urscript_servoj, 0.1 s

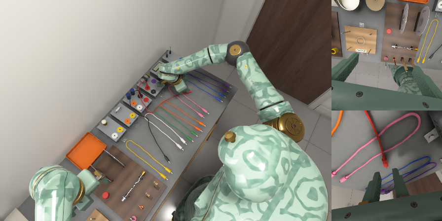R joints 117 27 -130 82 -113 109 -51, 533 -297 58, -24 -44 -86, 89 -46 -1, 24. L joints -4 125 37 111 164 -112 75, 416 328 314, 0 0 -100, 0 -100 0, 110. Torso joints 237. Base. Camera 215 219 974, 30 -34 -89, -74 -67 0
servoj([2.0506, 0.4727, -2.2717, 1.4260, -1.9737, 1.8970, -0.8874]) # right
rq_move(199) # right
servoj([-0.0720, 2.1850, 0.6498, 1.9307, 2.8606, -1.9623, 1.3054]) # left
rq_move(0) # left
set_torso([0.237])
set_base([0.000, 0.000, 0.0000])

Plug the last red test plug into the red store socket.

servoj([2.0114, 0.4430, -2.2745, 1.3808, -2.0145, 1.9589, -0.9095]) # right
servoj([-0.0749, 2.1849, 0.6501, 1.9299, 2.8591, -1.9610, 1.3043]) # left
set_base([0.000, 0.000, -0.0001])
